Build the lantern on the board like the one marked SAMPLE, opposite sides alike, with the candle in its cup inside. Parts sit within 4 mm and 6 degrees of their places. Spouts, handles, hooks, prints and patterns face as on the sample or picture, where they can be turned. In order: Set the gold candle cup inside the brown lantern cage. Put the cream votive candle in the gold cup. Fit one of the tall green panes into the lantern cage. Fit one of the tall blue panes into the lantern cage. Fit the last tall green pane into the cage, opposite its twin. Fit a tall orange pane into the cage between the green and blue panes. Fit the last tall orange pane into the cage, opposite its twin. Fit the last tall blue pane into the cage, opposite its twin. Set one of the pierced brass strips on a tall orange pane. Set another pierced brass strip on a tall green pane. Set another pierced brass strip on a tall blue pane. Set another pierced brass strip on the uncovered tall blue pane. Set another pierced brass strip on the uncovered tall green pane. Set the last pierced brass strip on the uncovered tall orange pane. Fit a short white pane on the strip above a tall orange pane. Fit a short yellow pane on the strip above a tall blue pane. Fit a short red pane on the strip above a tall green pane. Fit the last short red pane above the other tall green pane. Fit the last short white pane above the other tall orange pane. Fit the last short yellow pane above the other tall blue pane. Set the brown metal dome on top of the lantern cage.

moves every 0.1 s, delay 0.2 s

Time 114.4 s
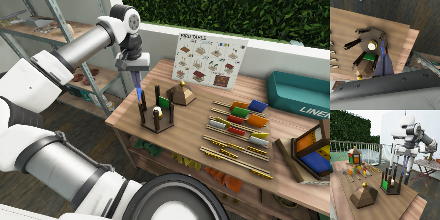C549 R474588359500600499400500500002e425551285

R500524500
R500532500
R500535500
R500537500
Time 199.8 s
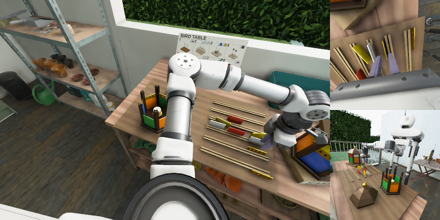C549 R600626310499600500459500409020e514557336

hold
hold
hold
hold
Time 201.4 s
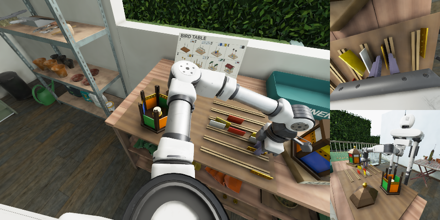C549 R600638310500600500459500409020e515563337

hold
hold
R500499500
R500492500
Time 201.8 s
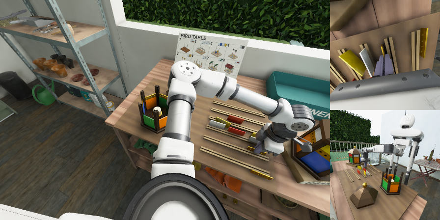C549 R600638310500600500459500409002e515563337

R499482500
R497469501500501500500
R494459502
R486454504
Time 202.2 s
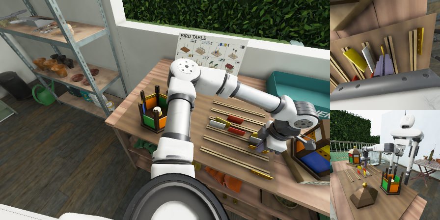C549 R599630310500600500458500409002e514559336

R478453506499501500500
R469457508
R463464509500501501500
R458470511500501501500
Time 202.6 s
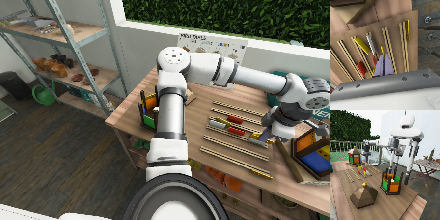C549 R592613312500600500457500410002e506552335

R454475512
R451481513499501500500
R450485514
R450488514500501501500e451508486
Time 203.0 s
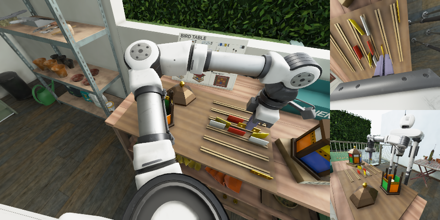C549 R571600318500600500456500410002e482546330

R449490514500501501500e452510483
R449493514500501501500
R448495514500501500500
R448497514500501500500
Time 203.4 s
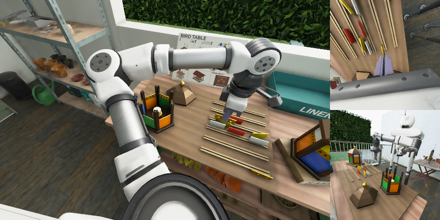C549 R549596324500600500454500411002e460550323

R448499515500501501500
R448500515500501501500e461500464
R448500514500501501500e462497460
R447499514500501500500e468496459
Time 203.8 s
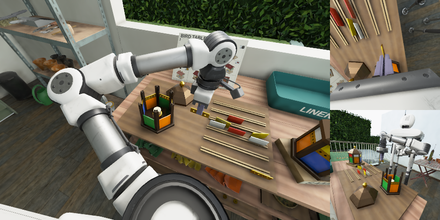C549 R527595330500600500453500412002e441554309

R447500514500501500500e471496458
R448500514500501501500e475502463
R448500514e480500465
R448501515500501501500e483496465
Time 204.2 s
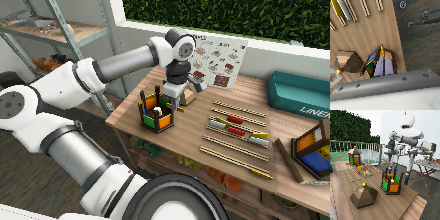C549 R507595336500600499452499412002e431553296

R451502513e486500470
R464505509e490506481
R479508506
R490506503
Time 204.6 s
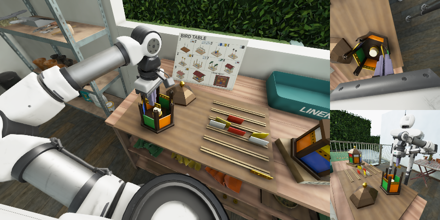C549 R485596342500600499450499413002e422555280

R497503501500501500500
R499501501
hold
hold
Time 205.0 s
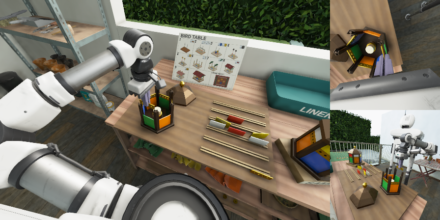C549 R483598343499600499450499414002e421556279

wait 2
R500503500
R500507499500500499500
R500510499
R500511500
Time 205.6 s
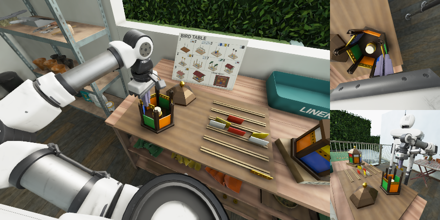C549 R483599343500600499450499414002e421556279

R500516500
R500523500
R500529500
R500530500
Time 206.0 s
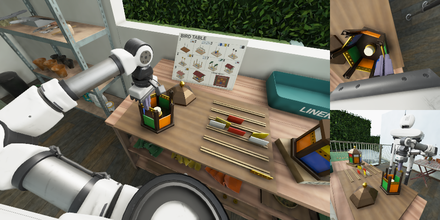C549 R483606343500600499450499414002e420561279

R500523500
R499514500500500500518
R500506500
hold
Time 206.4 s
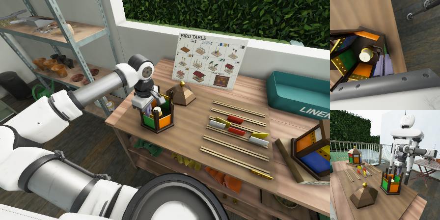C549 R483616343500600499450499414002e419565279

hold
hold
hold
hold
